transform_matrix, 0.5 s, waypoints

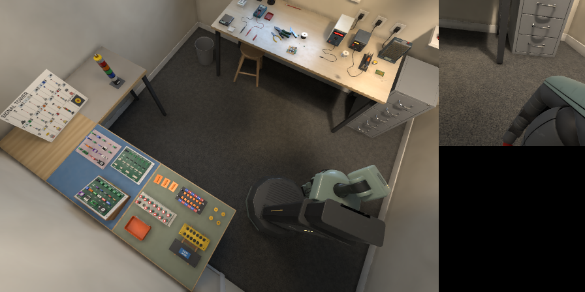R 469 -287 228, 22 38 -90, 87 -49 0, 0, tips 20 41 149, 22 68 151, 8 53 80, -14 50 71. Base. Camera -295 477 2076, 31 14 -94, 41 -91 0
matrix: 0.443 0.870 0.218 0.469 0.781 -0.493 0.382 -0.287 0.440 0.001 -0.898 0.228; gripper: 0.000; thumb: 0.020 0.041 0.149; index: 0.022 0.068 0.151; middle: 0.008 0.053 0.080; ring: -0.014 0.050 0.071
base: 0.000 0.000 0.000

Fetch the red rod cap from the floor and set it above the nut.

matrix: 0.442 0.870 0.217 0.469 0.782 -0.493 0.382 -0.287 0.440 0.001 -0.898 0.356; thumb: 0.021 0.046 0.147; index: 0.022 0.063 0.149
